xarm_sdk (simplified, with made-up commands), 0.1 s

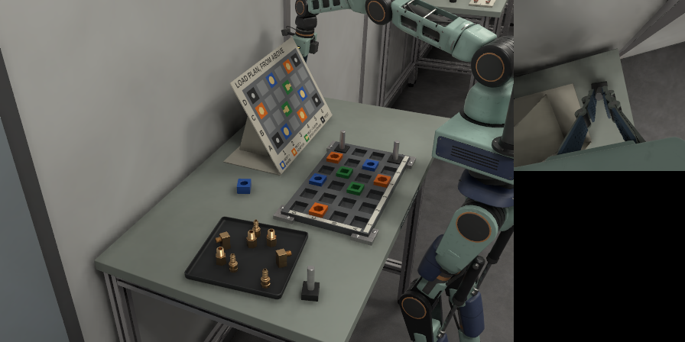R 750 -103 72, 12 4 -99, 27 -96 0, 15. Base. Camera -430 1372 871, 59 -62 -53, -74 -67 -4
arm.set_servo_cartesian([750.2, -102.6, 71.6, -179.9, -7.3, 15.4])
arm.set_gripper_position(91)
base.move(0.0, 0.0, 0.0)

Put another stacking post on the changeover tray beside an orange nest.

arm.set_servo_cartesian([750.2, -102.6, 76.1, -179.9, -7.4, 15.3])
arm.set_gripper_position(42)
base.move(-0.1, 0.2, 0.0)
